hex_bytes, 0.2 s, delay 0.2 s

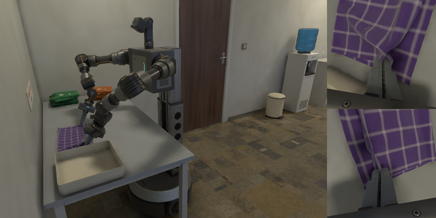R -604 631 1453, -35 85 -39, -81 -48 -33, 2. L -459 632 1120, -56 83 -1, 75 51 42, 2. Base. Camera 1454, -1 36 93, 100 2 0

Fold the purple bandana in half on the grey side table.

7F87CB8347F07FA808FA17F282182A6A07847F5FB2800800800
